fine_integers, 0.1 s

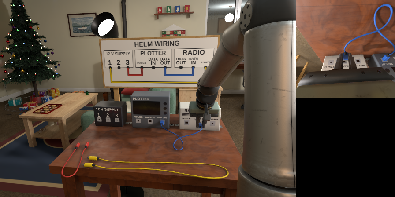R 98 -505 66, 3 -43 -90, 100 6 0, 15. Base. Camera 202 273 425, 15 -94 -30, -99 -15 -3
9773,-50453,6562,19032,20285,-4264,1483,0,0,0

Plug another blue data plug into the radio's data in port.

9344,-52339,5263,19600,19823,-4394,0,4,4,0
